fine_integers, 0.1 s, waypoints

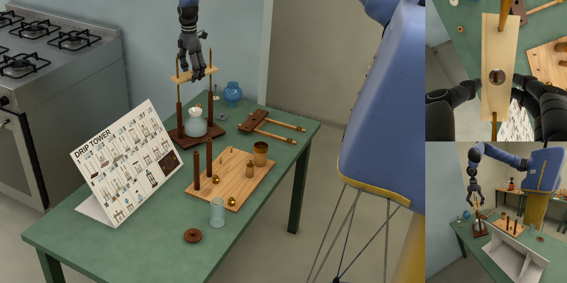R 862 -255 313, -1 -2 -100, -89 45 0, 52, tips 0 -37 176, 15 38 178, -15 38 178. Base. Camera 12 1191 1136, 38 -73 -57, -89 -46 0
86192,-25491,31280,16372,-26662,164,5213,0,-3706,17606,1517,3754,17822,-1517,3759,17815,0,0,0

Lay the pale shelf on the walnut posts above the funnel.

86177,-25546,25908,16292,-26781,95,3724,0,-1754,17101,1517,2139,17486,-1517,2147,17490,-9,76,-3
